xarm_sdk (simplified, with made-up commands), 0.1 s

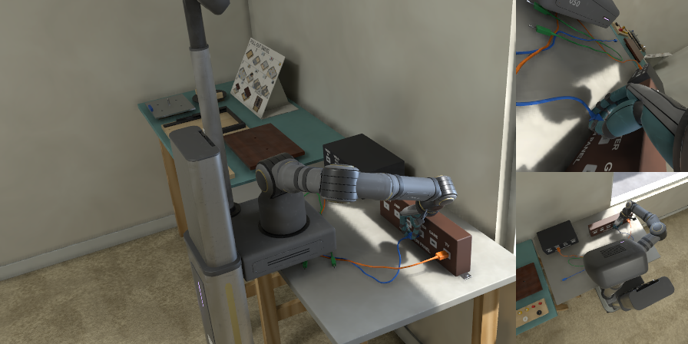R 389 -145 63, 5 1 -100, -18 98 0, 9, tips 14 29 104, 21 50 106, 6 52 106. Base. Camera -466 -1385 1080, 28 84 -46, 92 -38 -12
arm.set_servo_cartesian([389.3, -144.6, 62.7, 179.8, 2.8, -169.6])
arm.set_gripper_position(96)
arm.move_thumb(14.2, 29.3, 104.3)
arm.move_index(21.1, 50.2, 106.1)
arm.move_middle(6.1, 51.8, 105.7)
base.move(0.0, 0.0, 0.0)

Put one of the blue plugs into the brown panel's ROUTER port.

arm.set_servo_cartesian([397.9, -146.8, 62.7, 180.0, 3.1, -169.7])
arm.set_gripper_position(0)
arm.move_thumb(14.8, 44.9, 98.4)
arm.move_index(18.7, 39.9, 102.2)
arm.move_middle(5.0, 40.8, 101.2)
